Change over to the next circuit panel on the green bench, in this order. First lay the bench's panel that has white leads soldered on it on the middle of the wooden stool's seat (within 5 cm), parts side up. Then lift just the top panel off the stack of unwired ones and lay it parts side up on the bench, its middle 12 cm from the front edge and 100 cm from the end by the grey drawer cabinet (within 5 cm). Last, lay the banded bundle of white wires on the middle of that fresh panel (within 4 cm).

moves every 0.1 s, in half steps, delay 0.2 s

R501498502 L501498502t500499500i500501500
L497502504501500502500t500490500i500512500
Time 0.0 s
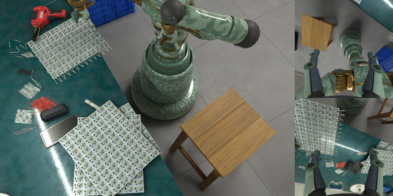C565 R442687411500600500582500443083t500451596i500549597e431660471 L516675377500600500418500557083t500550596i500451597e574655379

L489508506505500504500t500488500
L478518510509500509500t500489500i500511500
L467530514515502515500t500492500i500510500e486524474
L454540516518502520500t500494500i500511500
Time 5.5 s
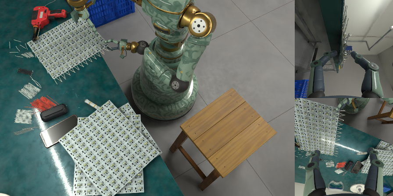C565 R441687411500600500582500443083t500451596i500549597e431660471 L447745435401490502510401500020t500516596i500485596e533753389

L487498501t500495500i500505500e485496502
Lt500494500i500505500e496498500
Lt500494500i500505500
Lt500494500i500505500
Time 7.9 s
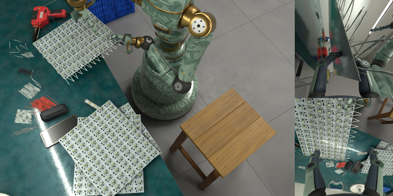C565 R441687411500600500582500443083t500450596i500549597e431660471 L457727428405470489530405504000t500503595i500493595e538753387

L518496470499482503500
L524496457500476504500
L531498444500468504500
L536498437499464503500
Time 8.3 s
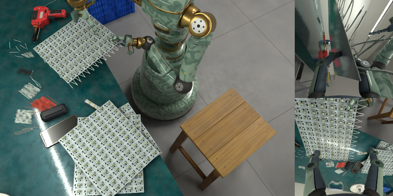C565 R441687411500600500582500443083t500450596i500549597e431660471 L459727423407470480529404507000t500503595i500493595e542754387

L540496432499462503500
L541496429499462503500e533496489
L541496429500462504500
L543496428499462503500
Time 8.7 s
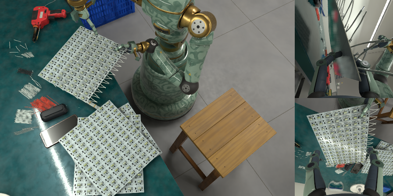C565 R442687411500600500582500443083t500450596i500549597e431660471 L467727409415471456526404514000t500503595i500493595e549754386

L543496428499462503500
L545498429497464504500
L549498432497464504500e530490488
L551496435499462503500e527488487
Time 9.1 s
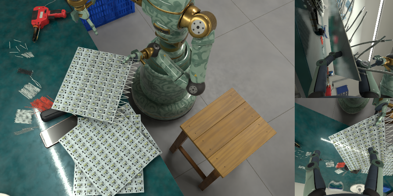C565 R442687411500600500582500443083t500451596i500549597e431660471 L476726393431471434521404520000t500503595i500493595e557754385

L553496439499462503500
L555498442497462504500
L558498448496462502500
L560498451498462501500
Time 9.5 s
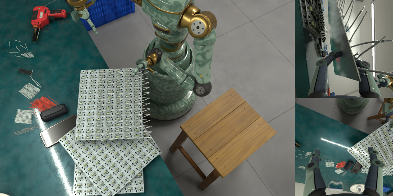C565 R442687411500600500582500443083t500450596i500549597e431660471 L488726378451471418515404525000t500503595i500493595e563752384

L563496456498462501500
L565496460496462502500t500478482i500532474
L566498466496462502500e529506516
L566498470498462501500e531516531
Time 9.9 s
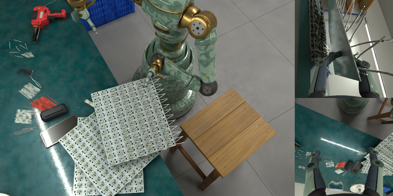C565 R442687411500600500582500443083t500451596i500549597e431660471 L501726368476471407508404528000t500503595i500493595e569750384

L568498474498464501500e529518536
L568496478496464502500e527516537
L568496483496462500500e524516539
L571498488497462499500e521518543
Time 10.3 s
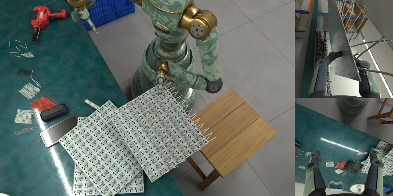C565 R442687411500600500582500443083t500450596i500549597e431660471 L516727361503471404500404529000t500503595i500493595e575754391

L574498498498462501500e522518547
L577498510498462501500e522518556
L581502522497464499500e525518571
L581512531497466499500e529516585
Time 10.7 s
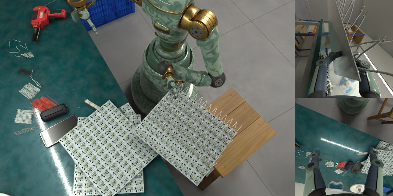C565 R442687410500600500582500443083t500450596i500549597e431660471 L532726359529472409492404527000t500503595i500493595e580758402

L575528536497472499500e527512599
L564546538496476500500e522506607
L551568534496482497500i500532475e517496593
L541586530496486497500e512492580
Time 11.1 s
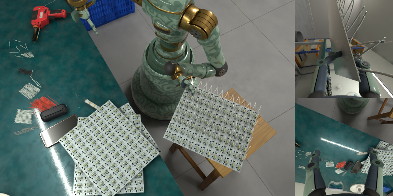C565 R442687411500600500582500443083t500450596i500549597e431660470 L549731366550472418486404524000t500503595i500493595e586760423

L537596530497488499500e504492566
L534596529497488499500e493496558
L534596529497490499500e486498549
L533598527497490499500e483502535
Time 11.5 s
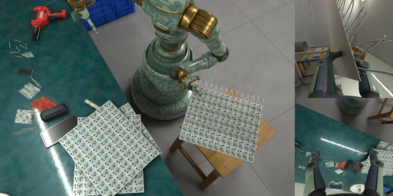C565 R442687411500600500582500443083t500450596i500549597e431660470 L558750372558471424483404523000t500503595i500493595e587758439

L533598527497490499500e472506532
L533596527500490500500e469508522
L531592527501490502500
L528584521501492502500e467514502
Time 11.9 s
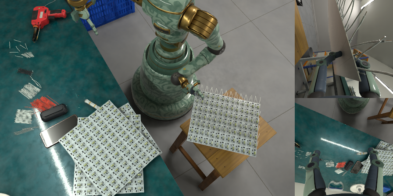C565 R442687411500600500582500443083t500451596i500549597e431660470 L565772378564471428481404522000t500503595i500493595e582759446

L520570516502494504500e463512507
L513552511505496504500e470510503
L507528505502498504500
hold
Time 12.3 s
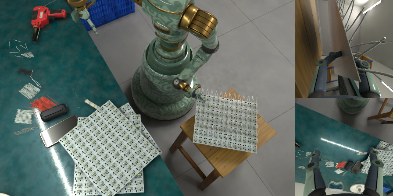C565 R442687411500600500582500443083t500450596i500549597e431660470 L570789383568476431483403518000t500503595i500493595e575761447

hold
hold
L501498502498500496500
hold
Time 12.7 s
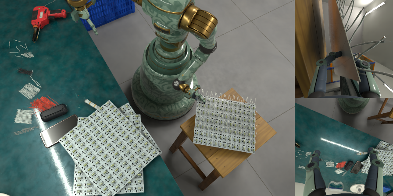C565 R442687411500600500582500443083t500451596i500549597e430660470 L570792383569478431485403517000t500503595i500493595e575761447

L500502500499500498500
L500510500501500502500
L499520503506500506500
L499528503510500510500
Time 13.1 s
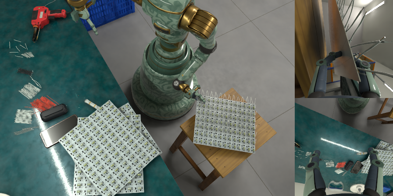C565 R442687411500600500582500443083t500451596i500549597e430660470 L570792383569478431485402516000t500503595i500493595e574761447

L499534503515500515500
L499536503519500517500t500478481i500531476
L499534503519500517500
L501530502517500518500t500484488i500525484
